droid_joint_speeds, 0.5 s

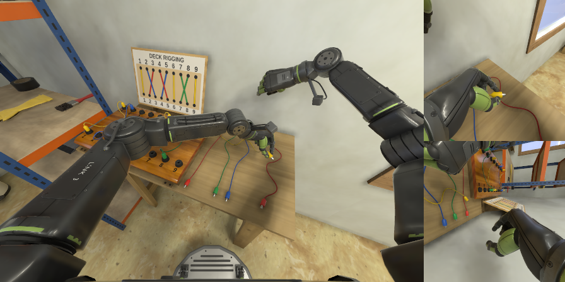R joints 87 43 -69 66 111 -60 -96, 668 -226 234, 69 8 -72, -12 99 0, 15, tips 15 26 124, 15 68 126, 6 43 74, -10 40 66, -21 39 60. L joints 83 2 -91 79 79 -41 46, 455 -224 94, -30 -37 -88, -74 67 -3, 1, tips 13 -35 124, 19 -59 125, 6 -44 66, -10 -41 58, -21 -40 52. Torso joints 415. Base. Head 0 46. Camera 105 -3 526, 69 0 -72, 0 -100 0

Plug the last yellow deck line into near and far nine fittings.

[-0.09, -0.05, 0.00, 0.07, -0.04, 0.10, 0.02, 0.85, 0.000, 0.000, 0.000, 0.000, 0.000, 0.000, 0.000, 0.000, 0.000, 0.000, 0.000, 0.000, 0.000, 0.000, 0.000, 0.44, 0.08, -0.08, 0.43, -0.28, -0.44, 0.21, 1.00, 0.002, -0.001, -0.001, 0.000, 0.000, 0.000, 0.000, -0.001, -0.004, -0.001, -0.004, -0.004, -0.001, -0.001, -0.002, 0.000, 0.000, 0.000, 0.000, 0.00, 0.00]
